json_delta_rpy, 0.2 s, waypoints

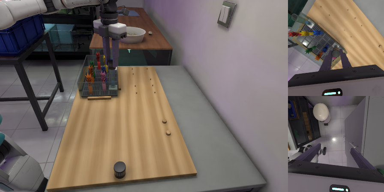R 460 -420 233, 0 0 -100, 0 -100 0, 128. L 369 456 162, 0 0 -100, 89 -46 0, 31. Base. Camera 542 -206 486, -3 81 -59, 100 8 6

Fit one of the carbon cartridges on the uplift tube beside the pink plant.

{"right": {"position": {"x": 0.3, "y": 0.1, "z": -0.1}}, "left": {"position": {"x": 0.0, "y": -0.1, "z": -1.7}, "grip": 0.33}, "base": {"forward": 0.1, "left": 0.0, "turn_left": 0.0}}
